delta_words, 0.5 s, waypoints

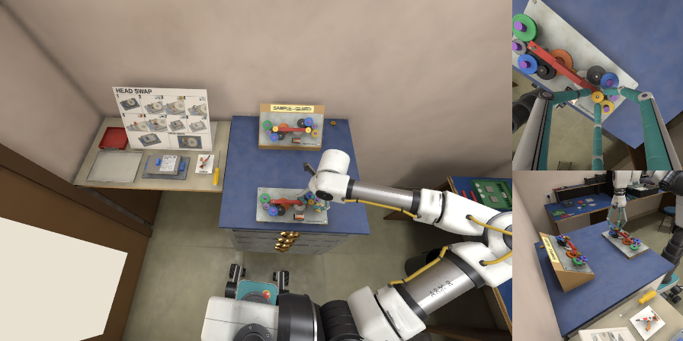R 217 838 310, 0 100 0, 99 0 10, 30, tips 0 -21 199, 18 11 199, -18 11 199. Base. Camera 908, 0 88 48, 100 0 0

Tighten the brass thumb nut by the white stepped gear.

R right 0 ccw 41 open 1t500499500i500500500m500500500 B500500500
